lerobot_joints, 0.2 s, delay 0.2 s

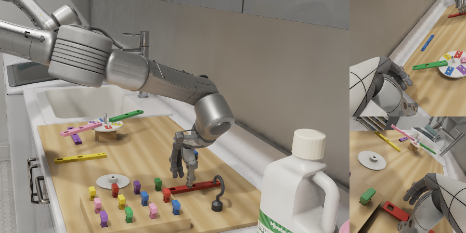R joints 61 67 -75 73 132 -63 -88, 627 -409 51, 0 2 -100, 1 100 2, 46, tips 14 20 134, 26 82 135, 7 82 135, -11 43 71. L joints 78 80 -94 135 45 -44 63, 558 214 199, 0 0 -100, -87 50 0, 38, tips 14 -23 134, 25 -78 136, 7 -78 136, -11 -43 71. Torso joints 891. Base. Camera 146 -1330 541, 42 86 -30, 90 -42 4
{"right_j1.pos": 60.6, "right_j2.pos": 67.3, "right_j3.pos": -75.1, "right_j4.pos": 73.4, "right_j5.pos": 131.6, "right_j6.pos": -63.4, "right_j7.pos": -87.7, "right_grip.pos": 44, "right_thumb_x.pos": 13.5, "right_thumb_y.pos": 19.9, "right_thumb_z.pos": 134.0, "right_index_x.pos": 25.6, "right_index_y.pos": 81.5, "right_index_z.pos": 135.2, "right_middle_x.pos": 6.9, "right_middle_y.pos": 81.8, "right_middle_z.pos": 135.3, "right_ring_x.pos": -10.9, "right_ring_y.pos": 43.4, "right_ring_z.pos": 71.4, "left_j1.pos": 78.2, "left_j2.pos": 80.0, "left_j3.pos": -94.0, "left_j4.pos": 135.2, "left_j5.pos": 45.4, "left_j6.pos": -43.9, "left_j7.pos": 63.0, "left_grip.pos": 37, "left_thumb_x.pos": 14.1, "left_thumb_y.pos": -23.4, "left_thumb_z.pos": 134.3, "left_index_x.pos": 25.5, "left_index_y.pos": -77.7, "left_index_z.pos": 135.5, "left_middle_x.pos": 7.0, "left_middle_y.pos": -77.5, "left_middle_z.pos": 135.7, "left_ring_x.pos": -11.0, "left_ring_y.pos": -43.3, "left_ring_z.pos": 71.0, "t1.pos": 890.6, "forward.pos": 0.0, "left.pos": 0.0, "turn_left.pos": 0.0}

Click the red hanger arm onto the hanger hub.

{"right_j1.pos": 60.0, "right_j2.pos": 66.5, "right_j3.pos": -74.9, "right_j4.pos": 72.5, "right_j5.pos": 131.4, "right_j6.pos": -63.3, "right_j7.pos": -88.3, "right_grip.pos": 43, "right_thumb_x.pos": 13.5, "right_thumb_y.pos": 20.9, "right_thumb_z.pos": 134.0, "right_index_x.pos": 25.6, "right_index_y.pos": 80.5, "right_index_z.pos": 135.2, "right_middle_x.pos": 6.9, "right_middle_y.pos": 80.8, "right_middle_z.pos": 135.3, "right_ring_x.pos": -11.0, "right_ring_y.pos": 43.1, "right_ring_z.pos": 71.8, "left_j1.pos": 78.2, "left_j2.pos": 80.0, "left_j3.pos": -94.0, "left_j4.pos": 135.1, "left_j5.pos": 45.5, "left_j6.pos": -43.8, "left_j7.pos": 63.0, "left_grip.pos": 34, "left_thumb_x.pos": 14.1, "left_thumb_y.pos": -25.4, "left_thumb_z.pos": 134.3, "left_index_x.pos": 25.5, "left_index_y.pos": -76.7, "left_index_z.pos": 135.6, "left_middle_x.pos": 7.0, "left_middle_y.pos": -75.5, "left_middle_z.pos": 135.6, "left_ring_x.pos": -11.1, "left_ring_y.pos": -43.5, "left_ring_z.pos": 70.6, "t1.pos": 890.5, "forward.pos": 0.1, "left.pos": 0.0, "turn_left.pos": 0.0}
